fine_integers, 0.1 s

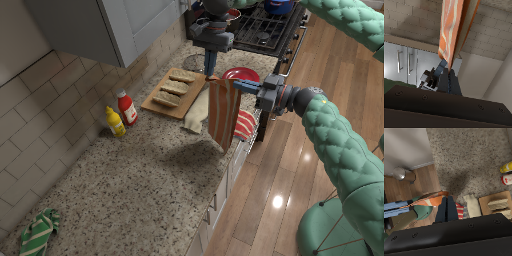R 823 -124 876, 14 31 -94, 91 -41 0, 2. L 735 -72 868, 91 -41 0, 41 91 1, 3. Base. Camera 789 516 1366, 11 -64 -76, -99 -7 -8
82345,-12375,87607,-24548,-15828,-4300,228,73489,-7192,86796,3390,15428,-3290,313,0,0,0

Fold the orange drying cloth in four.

83030,-10837,87750,-24642,-15909,-4210,0,74160,-5588,86896,3397,15422,-3278,98,1,4,6
